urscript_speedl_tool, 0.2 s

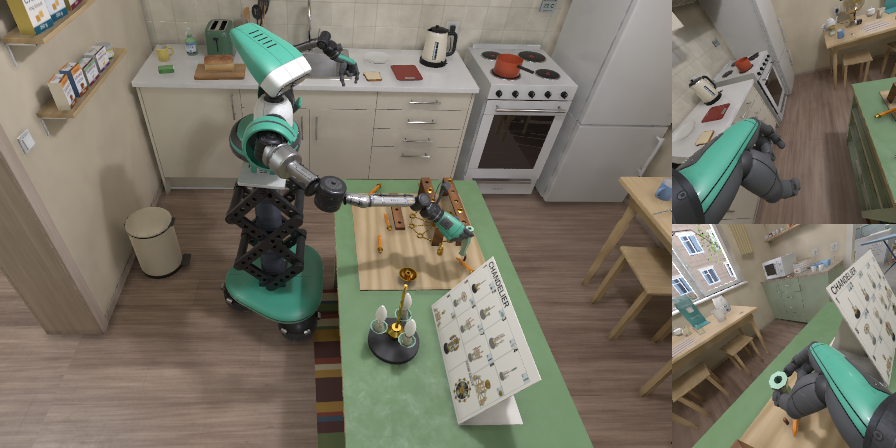R 523 1091 1161, 73 61 32, 40 0 -92, 7, tips 15 31 124, 15 62 125, 7 45 63, -10 43 56, -22 42 51. L 97 900 1947, 13 96 -23, -87 0 -50, 32, tips 15 -14 124, 15 -80 125, 7 -44 74, -10 -40 66, -21 -39 59. Base. Camera 1278, 3 68 73, 100 -4 0

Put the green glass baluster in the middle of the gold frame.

speedl(in_tool([0.000, 0.000, 0.000, 0.00, 0.00, 0.00]), a=5) # right
rq_move(255) # right
set_thumb([0.000, 0.000, 0.000]) # right
set_index([0.000, 0.000, 0.000]) # right
set_middle([0.000, 0.000, 0.000]) # right
set_ring([0.000, 0.000, 0.000]) # right
set_little([0.000, 0.000, 0.000]) # right
speedl(in_tool([0.000, 0.000, 0.000, 0.00, 0.00, 0.00]), a=5) # left
rq_move(169) # left
set_thumb([0.000, 0.000, 0.000]) # left
set_index([0.000, 0.000, 0.000]) # left
set_middle([0.000, 0.000, 0.000]) # left
set_ring([0.000, 0.000, 0.000]) # left
set_little([0.000, 0.000, 0.000]) # left
set_base([0.000, 0.000, 0.00])
